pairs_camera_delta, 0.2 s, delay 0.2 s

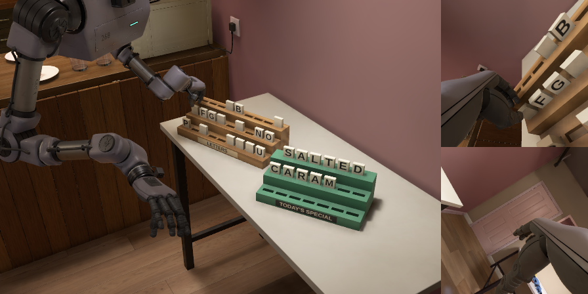R -123 198 1134, 13 99 -11, 67 -17 -72, 96, tips 15 -12 123, 26 105 124, 5 106 125, -16 106 122, -40 102 103. L -100 -179 1928, -11 61 79, -63 57 -53, 16, tips 15 -31 124, 22 -62 125, 5 -63 126, -11 -40 66, -27 -38 59. Base. Camera 965, -4 -85 -52

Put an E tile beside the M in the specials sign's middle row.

R: position x=+0 y=+0 z=+0 thumb thumb_x=+0 thumb_y=+0 thumb_z=+0 | L: position x=-1 y=+3 z=+3 rotation rx=+0.0 ry=+0.0 rz=+0.2 grip=-1 thumb thumb_x=+0 thumb_y=+0 thumb_z=+0 index index_x=+0 index_y=+1 index_z=+1 middle middle_x=+0 middle_y=+1 middle_z=+0 ring ring_x=+0 ring_y=+0 ring_z=+0 little little_x=+0 little_y=+0 little_z=+0 | base forward=+0 left=+0 turn_left=+0.0
